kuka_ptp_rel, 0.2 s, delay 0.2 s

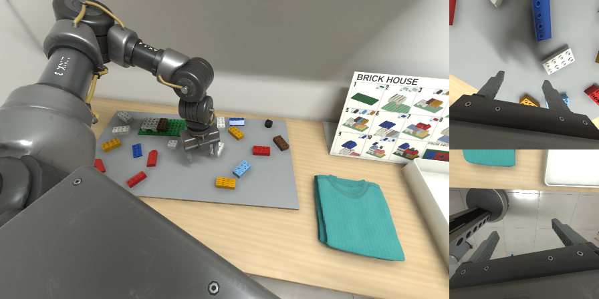R joints 160 65 -135 143 -84 32 121, 312 -409 285, 0 0 -100, 61 -79 0, 110. L joints 102 47 -119 125 -69 -5 39, 418 317 72, 0 0 -100, 81 -58 0, 79. Torso joints 736. Base. Head 32 51. Camera 114 40 607, 53 33 -78, 53 -85 0

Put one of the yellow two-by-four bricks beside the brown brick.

R: PTP_REL {A1 0.07, A2 -0.12, A3 0.06, A4 -0.05, A5 0.01, A6 0.16, A7 0.02}
L: PTP_REL {A1 -0.76, A2 -5.39, A3 0.89, A4 1.72, A5 0.10, A6 -0.86, A7 -1.16}
SET_torso({t1 -0.8})
